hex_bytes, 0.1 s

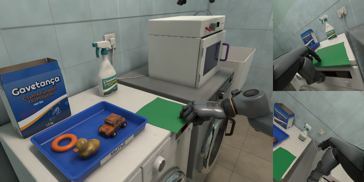R 219 -21 724, 0 100 0, -77 0 63, 96, tips 17 -13 122, 29 106 123, 6 107 125, -18 107 121. L 188 396 559, -41 86 30, 89 44 -6, 26, tips 17 -17 123, 26 -77 125, 6 -44 75, -13 -40 67. Camera 396, -2 43 90, 100 4 0

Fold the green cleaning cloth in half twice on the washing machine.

8008008008008008000008008008008008008008008008008008008007FD7F17FB800800800C668008008007FE7E1802800800800800800800
